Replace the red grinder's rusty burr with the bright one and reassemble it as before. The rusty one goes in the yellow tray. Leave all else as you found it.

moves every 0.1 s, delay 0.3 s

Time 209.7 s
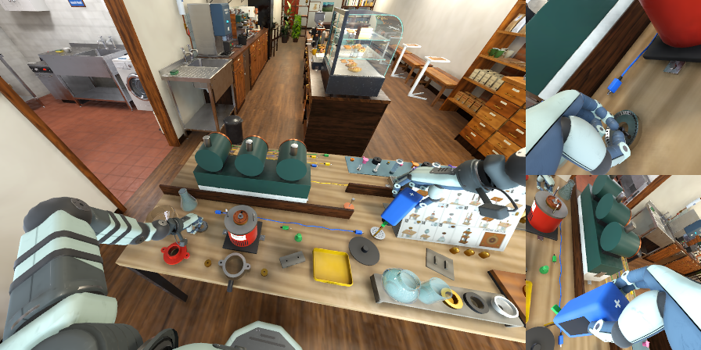C546 R591592315500600500443500582035t513515604i520564605m506564605r492532549e608530226 L427686349518598506462512408000t515469590i515453591m505464558r492466552e396581295 E510545

hold
L500499499500500500500
hold
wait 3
L500501500
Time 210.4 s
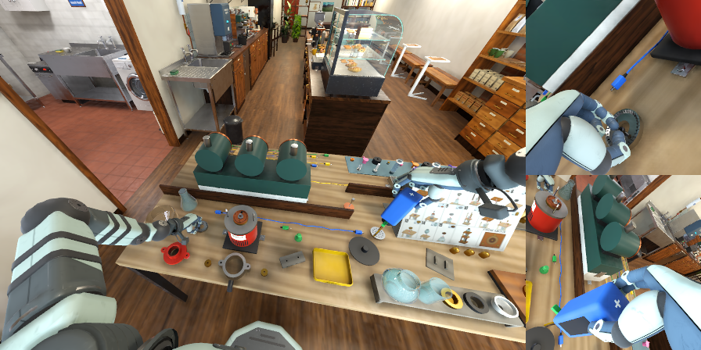C546 R591592315500600500443500582035t513516604i520564605m506564605r492532549e608530226 L427686349519598505469511406000t515469590i515453591m505464558r492466552e395580295 E510545

L500502500
L500502500
hold
hold
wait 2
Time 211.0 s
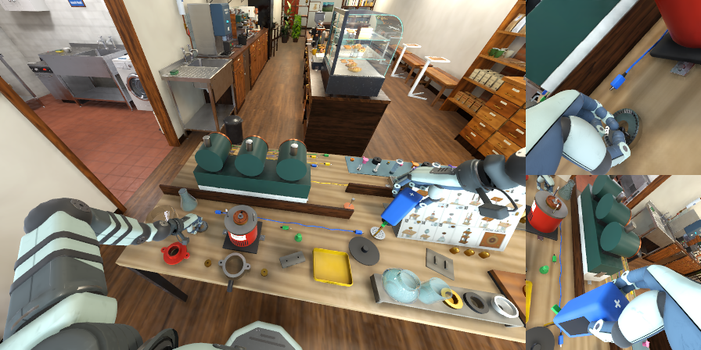C546 R591592315500600500443500583035t513516604i520564605m506564605r492532549e608530226 L427687349519598505469511406000t515469590i515453591m505464558r492466552e396581295 E510545

L499499499
L498500499
hold
hold
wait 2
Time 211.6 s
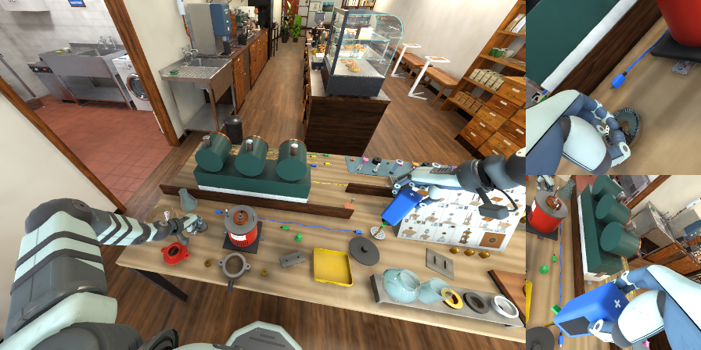C546 R591592315500600500443500582035t513515604i520564605m506564605r492532549e608530226 L427687349519598505469511406000t515469590i515453591m505464558r492466552e396581295 E510545

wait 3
L500500499
L501500499
L501500499
L500501499
hold
L500501499
hold
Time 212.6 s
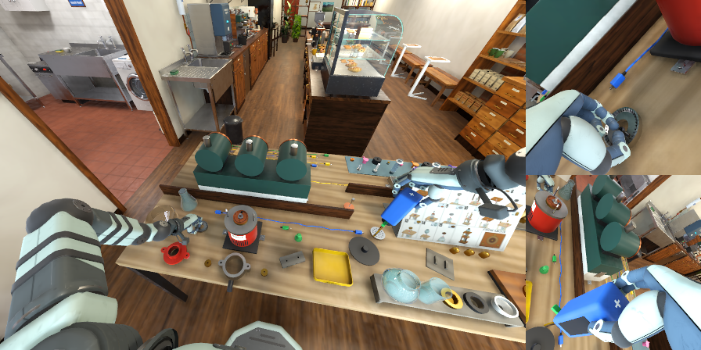C546 R591592315500600500443500583035t513516604i520564605m506564605r492532549e608530226 L427687349519598505469511406000t515469590i515453591m505464558r492466552e396582295 E510545

L500501499
hold
hold
hold
